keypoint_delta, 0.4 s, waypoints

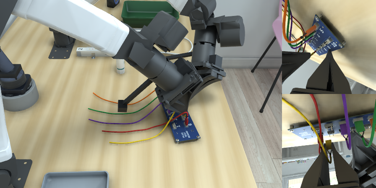R 101 466 488, 68 72 14, -21 1 98, 11. L 117 492 552, -14 66 -73, 73 57 37, 0. Camera 514, 0 65 76, 100 -1 0

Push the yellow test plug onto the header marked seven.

R499501504499499505501499496 L500500500500499500500499500
